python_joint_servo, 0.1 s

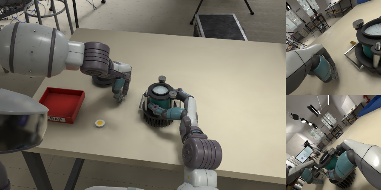R joints 33 13 14 130 -137 51 -117, 696 -242 71, 57 80 -20, 82 -58 3, 58, tips 26 19 153, 31 97 154, 7 97 154. L joints 135 22 -108 102 58 -60 76, 776 -100 21, 0 0 -100, -96 29 0, 11, tips 22 -35 153, 24 -77 155, 9 -56 78. Torso joints 292. Base. Camera -39 -234 746, 75 5 -66, 7 -100 0
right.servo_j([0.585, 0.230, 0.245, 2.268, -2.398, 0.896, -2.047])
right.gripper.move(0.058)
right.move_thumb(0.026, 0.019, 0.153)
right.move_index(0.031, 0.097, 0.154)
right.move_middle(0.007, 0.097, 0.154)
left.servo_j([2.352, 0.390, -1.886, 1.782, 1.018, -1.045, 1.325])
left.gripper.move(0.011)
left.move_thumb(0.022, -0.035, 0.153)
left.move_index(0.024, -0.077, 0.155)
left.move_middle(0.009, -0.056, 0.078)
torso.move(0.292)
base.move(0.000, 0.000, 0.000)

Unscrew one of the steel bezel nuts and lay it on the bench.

right.servo_j([0.583, 0.227, 0.243, 2.258, -2.401, 0.907, -2.041])
right.gripper.move(0.043)
right.move_thumb(0.025, 0.060, 0.142)
right.move_index(0.029, 0.069, 0.148)
right.move_middle(0.006, 0.082, 0.150)
left.servo_j([2.351, 0.386, -1.887, 1.775, 1.023, -1.046, 1.321])
left.gripper.move(0.014)
left.move_thumb(0.022, -0.032, 0.153)
left.move_index(0.023, -0.080, 0.155)
